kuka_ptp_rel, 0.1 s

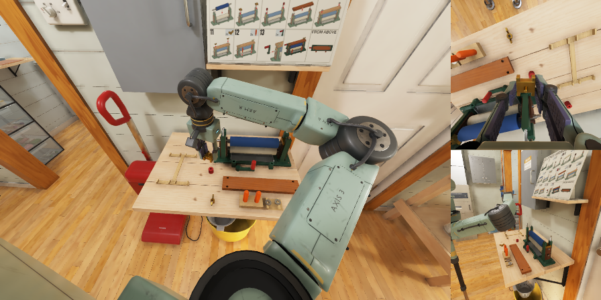R joints 28 106 -70 119 -73 100 -83, 571 222 157, 11 0 -99, 4 100 0, 33. Torso joints 604. Base. Head 21 43. Camera 232 30 539, 68 26 -69, 36 -93 0

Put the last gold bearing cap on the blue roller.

PTP_REL {A1 -0.88, A2 0.42, A3 0.65, A4 -5.01, A5 -0.40, A6 1.58, A7 -6.78}
GRIP(25.6)
